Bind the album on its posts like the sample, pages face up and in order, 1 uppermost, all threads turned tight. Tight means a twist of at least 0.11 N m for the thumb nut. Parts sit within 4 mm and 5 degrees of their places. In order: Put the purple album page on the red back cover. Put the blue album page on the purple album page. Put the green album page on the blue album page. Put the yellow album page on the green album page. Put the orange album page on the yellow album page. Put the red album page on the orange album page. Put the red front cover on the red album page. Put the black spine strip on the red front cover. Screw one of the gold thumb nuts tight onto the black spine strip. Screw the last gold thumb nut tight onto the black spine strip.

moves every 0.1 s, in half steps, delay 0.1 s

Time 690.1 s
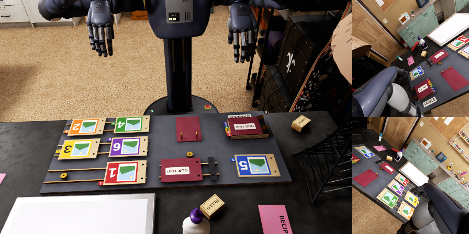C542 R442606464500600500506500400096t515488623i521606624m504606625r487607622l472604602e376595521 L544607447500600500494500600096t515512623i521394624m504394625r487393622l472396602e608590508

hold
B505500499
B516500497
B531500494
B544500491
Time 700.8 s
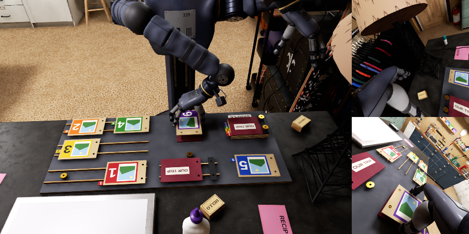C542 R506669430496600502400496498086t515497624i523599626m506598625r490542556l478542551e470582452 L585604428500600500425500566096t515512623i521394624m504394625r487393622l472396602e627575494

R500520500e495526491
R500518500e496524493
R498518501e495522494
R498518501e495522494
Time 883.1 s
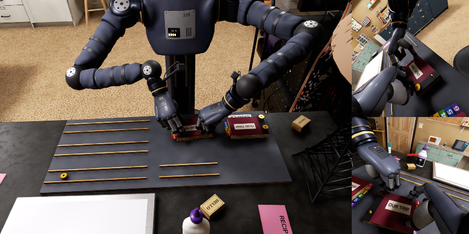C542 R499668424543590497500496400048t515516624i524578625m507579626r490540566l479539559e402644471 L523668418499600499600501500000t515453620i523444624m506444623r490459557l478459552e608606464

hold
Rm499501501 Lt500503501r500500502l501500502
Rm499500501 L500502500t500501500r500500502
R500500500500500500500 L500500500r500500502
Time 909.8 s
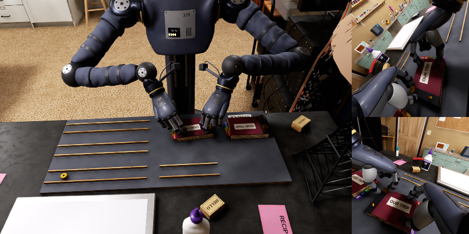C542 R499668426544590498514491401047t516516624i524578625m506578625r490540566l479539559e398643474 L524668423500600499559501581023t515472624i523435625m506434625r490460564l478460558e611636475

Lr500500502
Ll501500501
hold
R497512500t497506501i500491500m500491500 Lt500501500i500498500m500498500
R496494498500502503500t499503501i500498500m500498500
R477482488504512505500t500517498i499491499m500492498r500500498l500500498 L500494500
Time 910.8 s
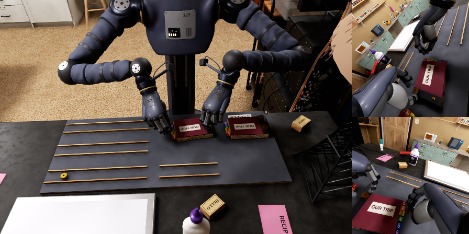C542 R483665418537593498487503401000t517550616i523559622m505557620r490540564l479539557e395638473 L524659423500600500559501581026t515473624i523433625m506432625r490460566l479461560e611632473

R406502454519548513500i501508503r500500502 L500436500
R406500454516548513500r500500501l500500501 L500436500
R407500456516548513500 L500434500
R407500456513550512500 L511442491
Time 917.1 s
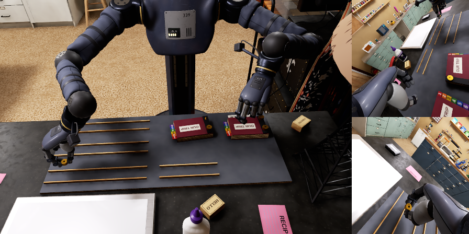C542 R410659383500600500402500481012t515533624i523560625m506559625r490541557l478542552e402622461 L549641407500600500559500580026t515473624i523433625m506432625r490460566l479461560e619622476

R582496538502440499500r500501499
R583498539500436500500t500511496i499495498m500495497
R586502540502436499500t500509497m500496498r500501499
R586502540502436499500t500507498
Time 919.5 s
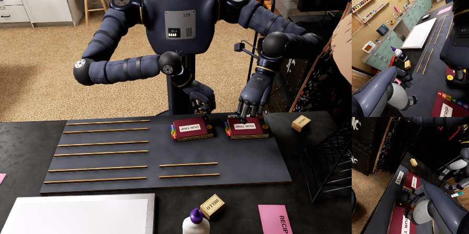C542 R520659435499600500599501489012t515532625i524559625m506559625r490542557l478541552e421627453 L549641407500600500559500580026t515473624i523433625m506432625r490460566l479461560e619622476

R511508507i499499499m500499499r500499502l501499502
R501504502500498500500t500504499r500499502l500499502
R500500500t500508498i499497499m500497499l500500501
Rt501512496i499494498m500495498r500501499l500501499
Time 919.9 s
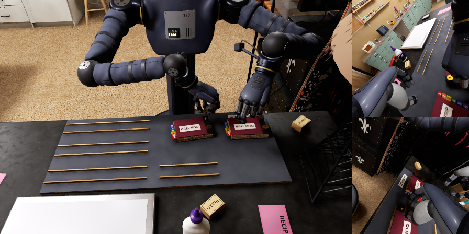C542 R522660436499600500600501494013t515532624i523560625m506559625r490541560l478540554e422628453 L549641407500600500559500580026t515473624i523433625m506432625r490460566l479461560e619622476

Rt501516495i499492498m500493497r500501498
Rt501514496r500501497l501501498
Rt501514496m499492497l500501498
Rt501513496m499493497r500501498
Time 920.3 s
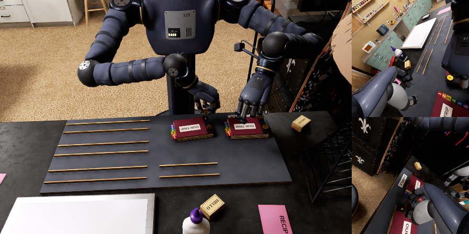C542 R522660436499600500600501494011t515533624i524559625m507559625r490542557l479541552e422628453 L549641407500600500559500580026t515473624i523433625m506432625r490460566l479461560e619622476

Rt500511497i499494498m499494498
Rt500509497i499495498m500496498
R500502500t500507498i499496499m500497499
R501510502t500506499i499497499
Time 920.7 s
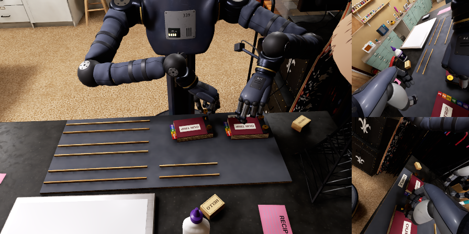C542 R522660436499600500600501494012t515533624i524559625m506559625r490543556l478542551e422628453 L549641407500600500559500580026t515473624i523433625m506432625r490460566l479461560e619622476

R501518502
R501520502
R501518502t500505498m500498499r500499501
R500514500t500503498i500498499r500499502l501499501
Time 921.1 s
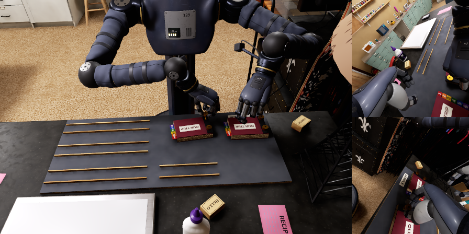C542 R522664436499600500600501493012t515532625i524559625m506559625r490543556l478542551e423630454 L549641407500600500559500580026t515473624i523433625m506432625r490460566l479461560e619622476

R500510500500498500500t500503499m500499500r500499503l501499502
R500506500t500504499m500498499r500499503l501499503
R500504500t501510498i499496499m500496498
R500504500t502515496i498493498m500493497r499500500l501500500
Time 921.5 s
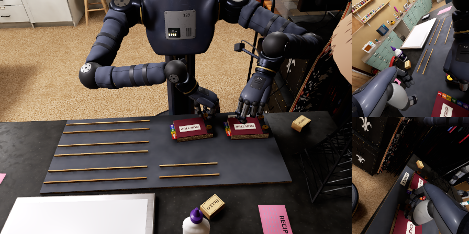C542 R522666436499600500600501494013t515532624i524559625m506559625r490542560l479541554e423631454 L549641407500600500559500580026t515473624i523433625m506432625r490460566l479461560e619622476

R500504500t501516495m500493497r499501498l500501498
Rt501514495i499492497
Rt500511497i499493498m500494498r500501497l500500498
Rt500509497i499494498m500495498l500500498
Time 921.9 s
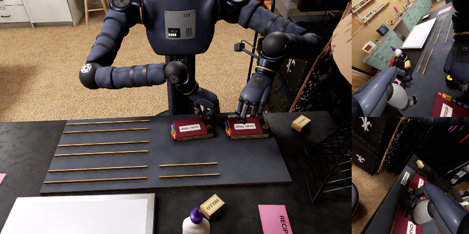C542 R522666436499600500600501494011t515533624i524559625m506559625r490542558l478542552e423631454 L549641407500600500559500580026t515473624i523433625m506432625r490460566l479461560e619622476

hold
Rt500507498i499496499m500496498
R500504500
R500508500500502500500
R498508501500510500500e494500502
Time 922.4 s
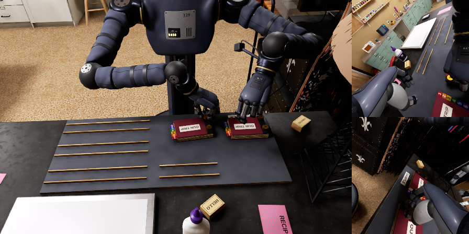C542 R522667436499600500600501494012t515532624i524559625m506559625r490543556l478541551e423632454 L549641407500600500559501580026t515473624i523433625m506432625r490460566l479461560e619622476

R498502501500522500500m500497499e491496502
R498502501500550500500
R498504501500578500500
R498504501500592500500
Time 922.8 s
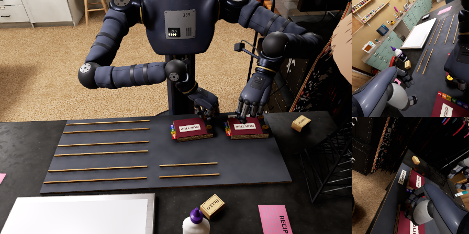C542 R522667436500600500594500467012t514533624i524559625m506559625r490543556l478541551e421632455 L549641407500600500559501580026t515473624i523433625m506432625r490460566l479461560e619622476

R498502501500596500500t502507499l500500501
R500502500500598500500
R500502500501598502500
R498504501500598503500t502506499l501500500e586518493
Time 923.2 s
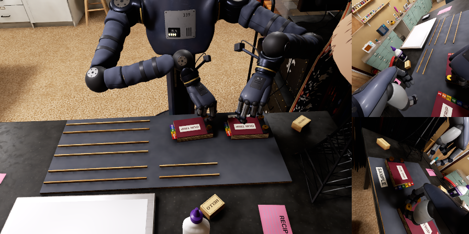C542 R522667436501600501549500413012t514532625i524559625m506559625r490543556l478541551e433638454 L549641407500600500559500581026t515473624i523433625m506432625r490460566l479461560e619622476

R500504503500594503500t502504499i499497499m500497499r500500501l501500501e584484484
R500502503500574503500t501503499i499498499m500498499r500499502l501499502e565464481
R500502503500550503500t501502499i499499499r500499503l501499503e544470487
R500502503501526502500i500499500m500499500r500499503l501499503
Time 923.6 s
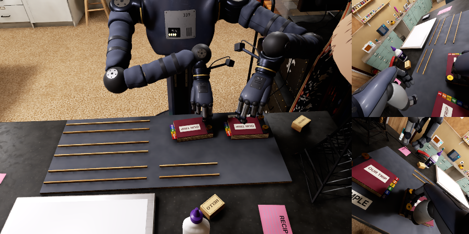C542 R522667436500600500489500401013t515532625i524560625m506559625r490542558l478541553e447633451 L549641407500600500559501580026t515473624i523433625m506432625r490460566l479461560e619622476

Rt501504499i500497499m500497499r500499503
Rt501508498i499495499m500495499r500500501
Rt501512497i498493498m500493497r500500498l500501499
R500502500500500500500t501509498i499495499m500495498r500500498l500500498 Lt500499500i500501500m500502500
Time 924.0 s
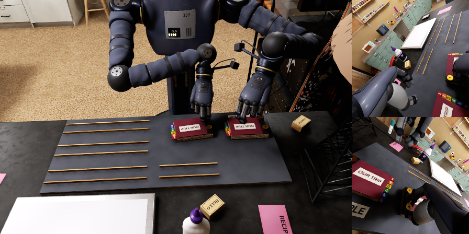C542 R522667436500600500482501402012t515533624i524560625m506559625r490541561l479540555e448633451 L549641407500600500559500580026t515473624i523433625m506432625r490460566l479461560e619622476

Rt500503499i500498499m500498499r500500499l500500499 Lt500495499i500503499m500502499l500500499
Rt500499500i501501500m500501500r500500502l500499501 Lt500499500i500501500m500502500
Rt500497500i500503500m500503500r500500502 Lt500495499i500503499m500502499
Rt500496500i500504500m500504500 Lt501489498i499505499m500505499r500500497l500500497
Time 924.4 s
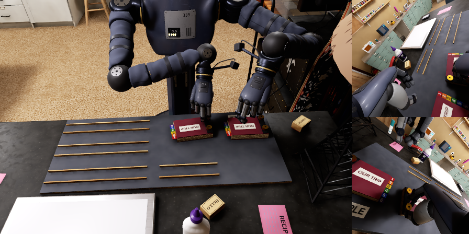C542 R522668436500600500482500402015t515531624i524561625m506560625r490541561l478540555e448633451 L549641407500600500559501580021t515471624i523435625m506435625r490460566l479461559e619622476

Rt500496500i500505500m500505500 Lt500501500i500499500m500500501r500500501l500500501
Rt500490500i500511500m500512500r500500502l501500502 Lt499505501m500498501r500500501
Rt500487500i500514500m500515500r500499503 Ll500500502
Rl500500502
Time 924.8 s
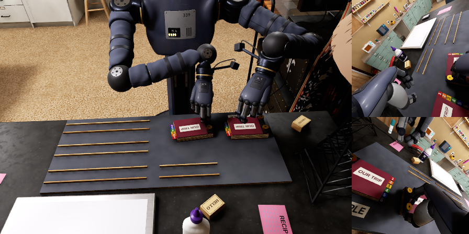C542 R522668436500600500482501402030t515524624i524569625m506569625r490541562l479540556e448633451 L549641407500600500559500580020t515470624i523435625m506435625r490460566l479461560e619622476

Rm500506500r500499503l500500502
hold
Rl500500502
Rr500500501
Ri499500500
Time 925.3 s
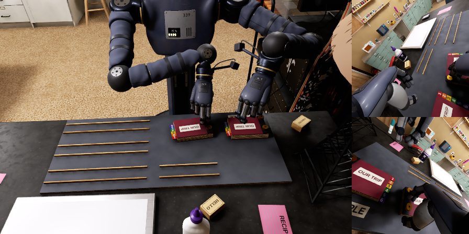C542 R522668436500600500482501402047t515516624i524578625m506578625r490540566l478540559e448633451 L549641407500600500559501580023t515472624i523434625m506434625r490460566l478461560e619622476

R498498501
R498484501e499474490
R497468500e494454484
R482466491498494491500e463456487
R466476484499486483500e423460492
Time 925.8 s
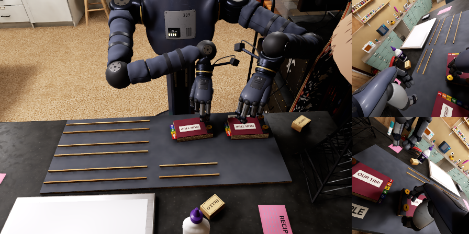C542 R521663435503600500484500401047t515516624i523578625m506578625r490540566l478540559e444626449 L549641407500600500559501580023t515472624i523434625m506434625r490460566l478461560e619622476

R452488480498482476500e397482506 L489506509
R449496480496480474500 L478510521
R449502480495480473500e388528538 L469518537500498500500
R448502479492480472500e385530550 L459526551500496500500
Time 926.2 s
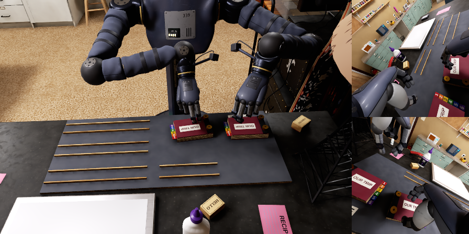C542 R512661432519598499497500400047t515516624i523578625m506578625r490540566l478540559e427624451 L546643410500600500559501581023t515472624i523434625m506434625r490460566l478461560e619623476

R448504479492480472500 L450532558500496500500
R449504480492482475500 L442534562500496500500
R459514482493486480500 L441536566502496499500
R471526488494490484500 L441536566500496500500e482520489
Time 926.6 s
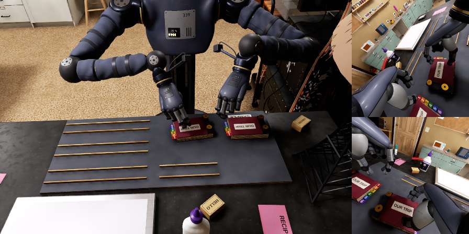C542 R501663427539592498511493401047t515516624i523578625m506578625r490540566l478540559e400630465 L533651425500600500556500583023t515472624i523434625m506434625r490460566l478461560e617628476

R485532495495494491500 L448536560500496500500
R496530498 L456534550501496502500
R502526499 L472530535
R503524500 L484524519
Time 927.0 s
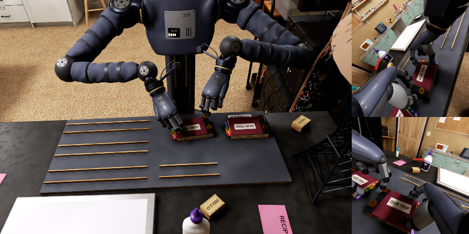C542 R499668426543590497514490401048t515516624i523578625m506578625r490540566l478540559e396633470 L523658436499600500554501584023t515472624i523434625m506434625r490460566l478461560e613633475

R501524502 L494518505
L499508498
hold
hold
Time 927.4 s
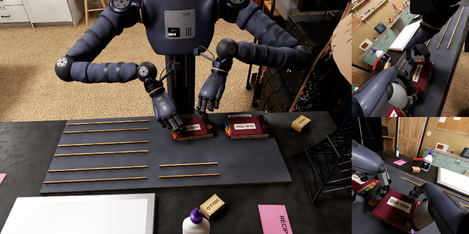C542 R499668426543590498514491401046t516517624i523578625m506578625r490540566l478540559e396633470 L522660437499600500554501584023t515472624i523434625m506434625r490460566l478461560e612634475

hold
Rt498498501 L500502497
hold
Rt497498501
hold
Rt497497501
hold
Rt496497501
L502502496
L503502495
Rt496496500 L503502495
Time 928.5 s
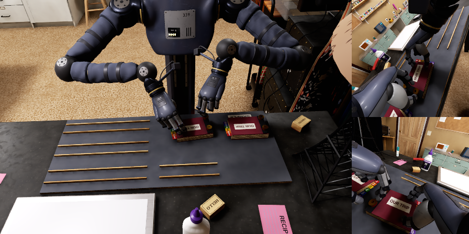C542 R499668426543590498514491401046t516517625i523578625m506578625r490540566l478540559e396633470 L522661437499600500554501584023t515472624i523434625m506434625r490460566l478461560e612634475

hold
hold
L500514494502498499500
Rt495496501 L501528492
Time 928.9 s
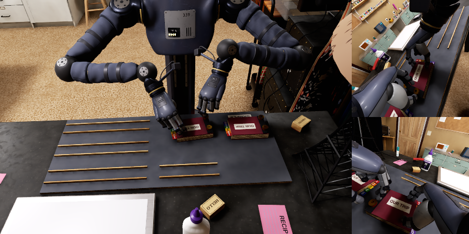C542 R499668426543590498514491401047t516516624i523578625m506578625r490540566l478540559e396633470 L523662436500600500553500585023t515472624i523434625m506434625r490460566l478461560e612635475

L500532494
L503528497
Rt495496500 L502516499
L500506497
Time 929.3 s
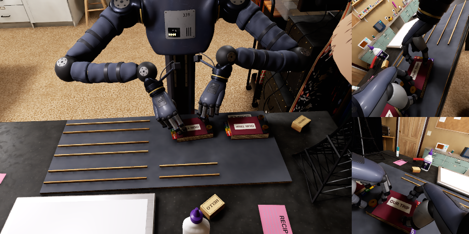C542 R499668426543590498514491401047t515517625i523578625m506578625r490540566l478540559e396633470 L523667436500600500553500585023t515472624i523434625m506434625r490460566l478461560e612637477

hold
L500502497
hold
hold
Rt495495500
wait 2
Lt500495500i500504500m500505500
hold
L499502498500504500500t500495500i500504500m500505500
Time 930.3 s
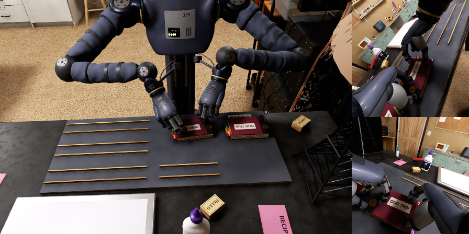C542 R499668426543590498514491401047t515516624i523578625m506578625r490540566l478540559e396633470 L523667436500600500553500585019t515470624i523436625m506436625r490460566l478461560e612637477

L500502497500516500500t501500500i500499500m500501500
L502502499502550499500t501491497i500503499m500504498r500500499l501500499
L502502499502582499500t502483494i499507497m500507496r500500497l501500497e526462506
L502502496500594500500t501485495i499507498m500506497
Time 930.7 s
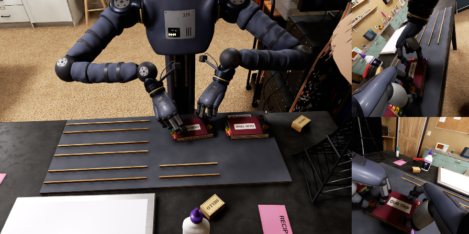C542 R499668426543590498514491401047t515516624i523578625m506578625r490540566l478540559e396633470 L523667436501600501579498561012t516466623i524438625m506440624r490460565l479461559e616633478

L502500496500594503500t501482493i498509497m500509496r500500497
L500500497500596503500t501477491i498512496m499511495r500500497l500500498
L499500496501600502500t502474488i498515495m499513494l501500498
L500500497500602500500t502469485i498517493m499515492r500500497l501499498
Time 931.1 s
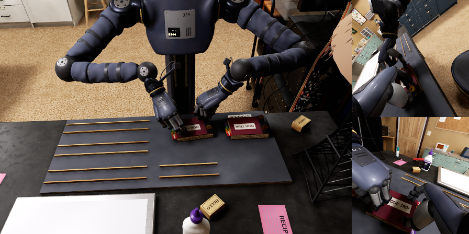C542 R499668426543590498514491401047t515516624i523578625m506578625r490540566l478540559e396633470 L523667436501600500600499492009t516464623i524439625m506441624r490460561l479461556e612630473

L500500497500604500500m500514493r500500497l500499498
L499500498500608500500t501471486l500500498e430484442
L499500498500608500500t500478491i497512496m500511495r500499497l500500498
L500500500500606500500t499485495i497508498m499507498l500499498e421476447
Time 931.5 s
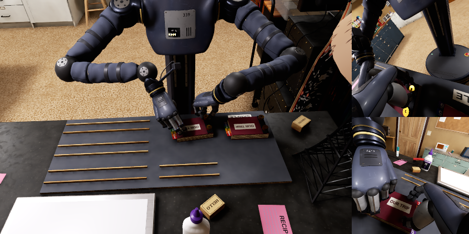C542 R499668426543590498514491401047t515516624i523578625m506578625r490540566l478540559e396633470 L522667435500600499564499423009t516464623i525440624m507441624r490460558l479460553e597628461

L500500500502606499500t499486495i497507498m499506498l500499498e426450450
L499500498500608500500t499487496i498507498r499499499e430418452
L500500497500608500500t500487496i499506498m500505498l500499499e431402459
L500500497500590500500t500490497i499505498r499499499e443418473
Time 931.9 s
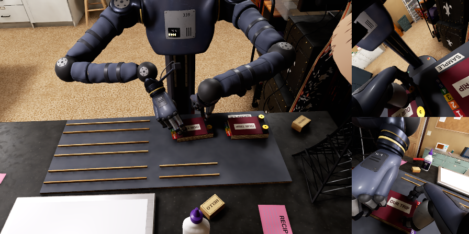C542 R499668426543590498514491401047t515516624i523578625m506578625r490540566l478540559e396633470 L522667436499600500487500401010t515465624i524439625m505441625r490458557l478459551e582613451

L500500497500560500500t499491497m501504498r500499499e463446487
Rt494495501 L503500497500534500500t499492497r500498499e478466493
L503502497500514500500
Lt500489497m500506498r500499500
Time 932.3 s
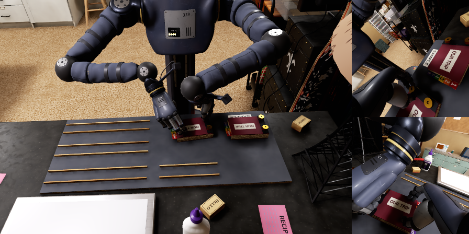C542 R499668426543590498514491401046t515517625i523578625m506578625r490540566l478540559e396634470 L522667436500600500458499409011t515466624i524439624m506440625r490457556l478458551e576605449

Rt494494500 Lt501483494i499508498m499508497
Lt501481493i498509497m499509496
Lt500491497i499505499m500505498
L502500499500496500500t500501500i500499500m501500500e499492498
Re502510506 L502500499500472500500t500502500i500498500m501498500e511482504
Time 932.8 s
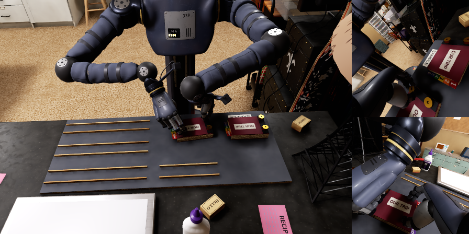C542 R499668426543590497514491401047t515516625i523578625m506578625r490540566l478540559e396634470 L522667435499600500458499409011t515466624i524439625m506441625r490457556l478458551e576604449

L503500497500430500500t500503500i500497500m501497500e537488510
L503500497500400500500t500502500i500497500m500497500
L503500497501390502500
L502500499501390502500i500501500
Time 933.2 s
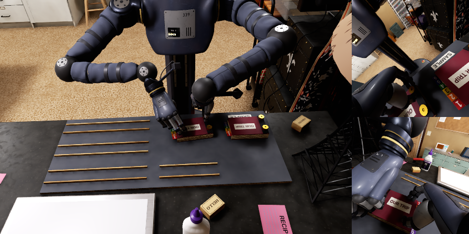C542 R499668426544590498514491401047t515516625i523578625m506578625r490540566l478540559e396633470 L523667435500600499502499400017t514469624i524436625m507437625r490457556l478458551e583603451

Rt494494500 L500500497500390500500m500500499e590500541
L500502497498390501500
L500500500500390503500t500501500i500499500m500498500r500502502l500501502e585488554
L500500500500396503500m500499500
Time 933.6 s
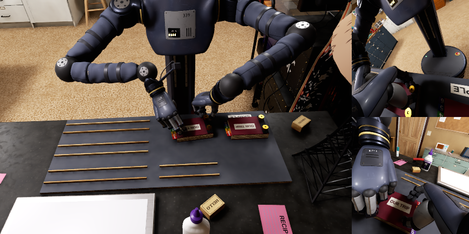C542 R499668426543590498514491401047t515516624i523578625m506578625r490540566l478540559e396634470 L523667435501600499575498434018t514469624i524437625m506436625r490457556l478458551e602604459

L499500498500406503500r500501502e552468543
L499502498498414501500i500501500
L500500497500426500500t501501500i500501500r500500502l500500502
L500500500501436502500i500499500r500500503l500500503
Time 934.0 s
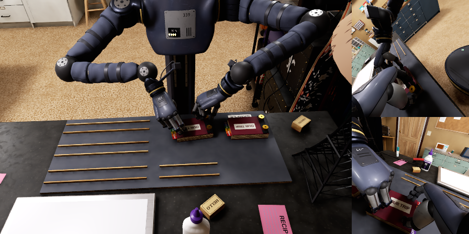C542 R499668426543590498514491401047t515516624i523578625m506578625r490540566l478540559e396634470 L523667436501600499600499508019t514470624i524436625m506435625r490458558l478459553e615595469

Rt494495499 L500500500501440502500m500499500r500500504l501502504
L500500500500440500500t500501500e509504508
L499502498500436500500r500500502l501501503e511546504
L500502497500432500500r500500502e511570501
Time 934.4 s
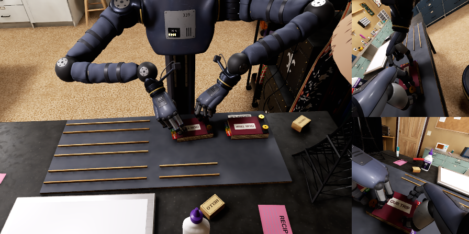C542 R499668426543590498514491401047t515516623i523578625m506578625r490540566l478540559e396634470 L523667436501600500586499551022t515471624i524435625m506434625r490458562l478461557e616596471

Rt494495501e501510504 L500500494500432500500r500500502e499574496
L500502494498448501500l500500501e495558494
Rt494496501 L499504496498468501500r500501501
L500502497500484500500m500500501r500501501l500500501
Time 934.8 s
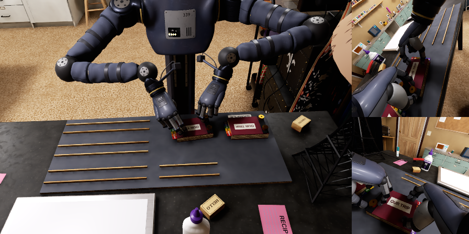C542 R499668426543590497514491401047t515516624i523578625m506578625r490540566l478540559e396634470 L523667436500600500559500581022t515472624i524435625m506434625r490458564l479461559e616607470

hold
L499502498r500501501
hold
hold
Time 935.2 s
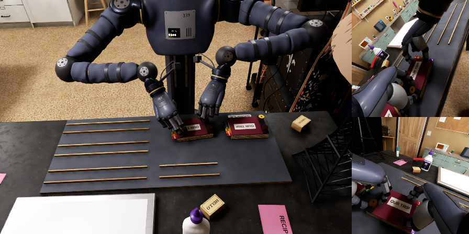C542 R499668426543590498514491401047t515516624i523578625m506578625r490540566l478540559e396634470 L523667436500600500553500585022t515472624i524435625m506434626r490460565l478461560e615608470

hold
Rt495496501 L502504499
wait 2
Lt500501501m500502500
Lt500497501i500504501m500506500
